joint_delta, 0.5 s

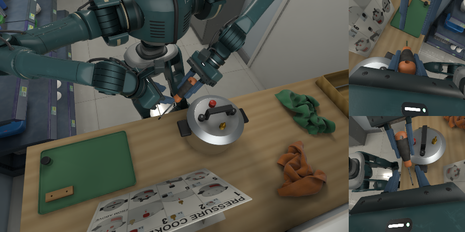R joints 112 70 -101 116 -45 65 -51, 383 -168 1109, -2 70 -71, 100 2 -1, 42. L joints 130 16 -123 109 -29 25 142, 384 -96 1089, 0 -66 -75, -100 0 0, 33. Torso joints 408. Base. Camera 677 -347 1552, -41 31 -86, 51 86 7

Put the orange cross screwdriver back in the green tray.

R452444483530448399536500 L500500501501500500499468
